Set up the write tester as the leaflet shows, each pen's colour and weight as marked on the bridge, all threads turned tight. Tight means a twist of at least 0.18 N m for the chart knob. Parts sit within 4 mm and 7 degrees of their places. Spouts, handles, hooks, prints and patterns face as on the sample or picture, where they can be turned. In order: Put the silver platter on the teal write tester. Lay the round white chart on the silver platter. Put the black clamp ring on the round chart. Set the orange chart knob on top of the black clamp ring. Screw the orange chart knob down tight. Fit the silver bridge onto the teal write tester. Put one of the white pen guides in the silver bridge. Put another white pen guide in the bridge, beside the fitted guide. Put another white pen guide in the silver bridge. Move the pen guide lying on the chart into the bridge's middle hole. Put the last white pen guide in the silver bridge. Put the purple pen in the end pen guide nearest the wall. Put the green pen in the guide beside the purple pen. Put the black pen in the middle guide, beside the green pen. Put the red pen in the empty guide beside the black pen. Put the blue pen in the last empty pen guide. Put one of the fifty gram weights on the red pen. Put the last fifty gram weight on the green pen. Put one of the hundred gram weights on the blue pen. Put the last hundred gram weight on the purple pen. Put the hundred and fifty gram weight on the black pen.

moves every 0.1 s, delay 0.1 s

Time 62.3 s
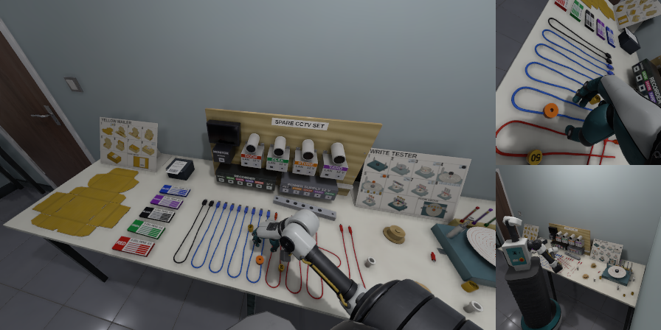C538 R516667334500600500411500545041t515519624i524575626m506575625r490540566l479539559e576629255

R494518493500495500500
R498511498
hold
hold
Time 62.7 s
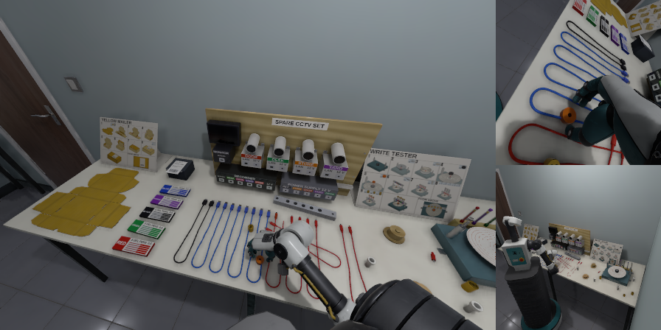C538 R514673330500600500408500540041t515519624i524575626m506575625r490540566l479539559e573630253

hold
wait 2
R499499501
R499500503
hold
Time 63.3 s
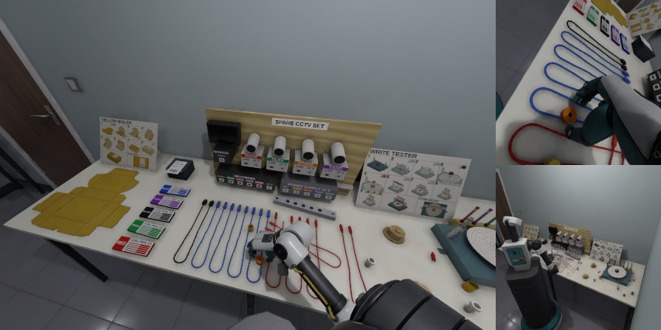C538 R514673331500600500408500540041t515519624i524575626m506575625r490540566l479539559e573630253

hold
hold
R497505499
R496511499
R496514499
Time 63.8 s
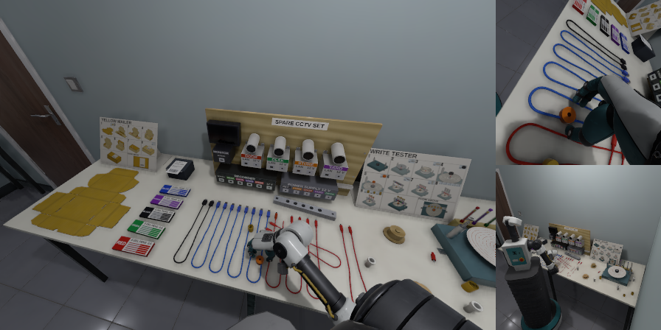C538 R514675331500600500408500540041t515519624i524575626m506575625r490540566l479539559e571631252

R498512499t500505500i500495500m500495500
R499508499
Rt500505500i500494500m500495500
R499500500t500504500i500494500m500495500
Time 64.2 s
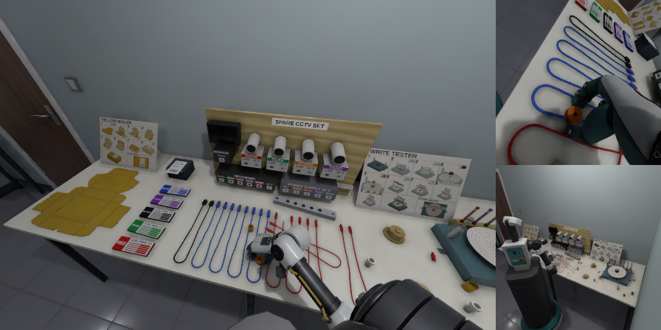C538 R513679331500600500408500540033t515523624i524571626m506571625r490540566l479539559e569632252

Rt500504500i500494500m500495500
Rt500504500i500494500m500495500
Rt500500499i500499500m500495500
Rt500505499i500498499m500499499r500500499
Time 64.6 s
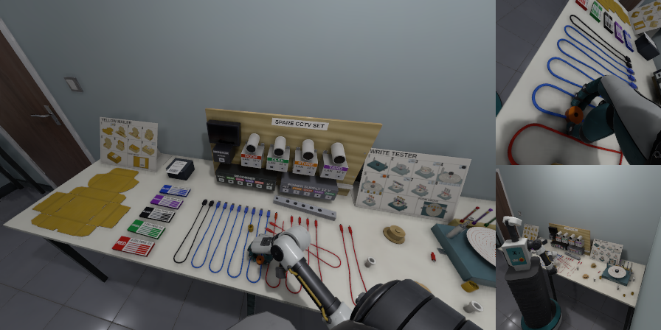C538 R513679331500600500408500540026t515525625i524565626m506566625r490540566l479539559e569632252

Rt501510498i499496499m500498499r500500497l500500498
Rt501512498i499495499
Rt501509498i499496499m500497499r500500497l501500497
Ri499495498m500496498r500500497
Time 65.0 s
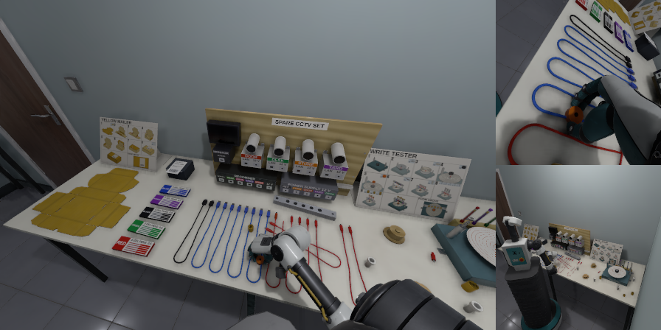C538 R513679331500600500408500540025t515526624i524566626m506567625r490540564l479539558e569632251

R499493500t501509498i499494498r500500497l501501497
R499482501r500500497
R503469508m500496499r500500497l500500498
R508460519t501510498l500500498
